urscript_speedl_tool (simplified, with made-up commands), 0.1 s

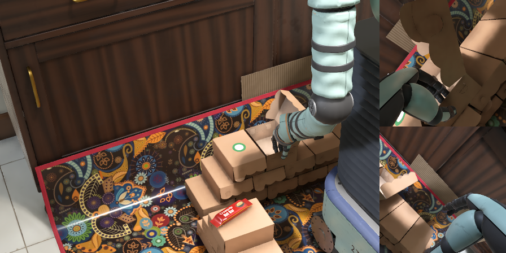R 419 983 1416, 0 100 0, -41 0 91, 81, tips 13 -10 103, 18 89 104, 3 90 105. L 208 1212 1373, 0 100 0, 26 0 -96, 15, tips 13 -26 104, 18 -54 105, 4 -54 105. Camera 1397, -3 62 78, 100 5 0

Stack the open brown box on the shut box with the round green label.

right: speedl(in_tool([0.000, 0.000, 0.000, 0.00, 0.00, 0.00]), a=5)
right: rq_move(0)
right: set_thumb([0.000, 0.000, 0.000])
right: set_index([0.000, 0.000, 0.000])
right: set_middle([0.000, 0.000, 0.000])
left: speedl(in_tool([-0.001, -0.001, 0.036, 0.00, 0.00, 0.00]), a=5)
left: rq_move(225)
left: set_thumb([0.000, 0.000, 0.000])
left: set_index([0.000, 0.017, 0.002])
left: set_middle([0.000, 0.009, -0.002])
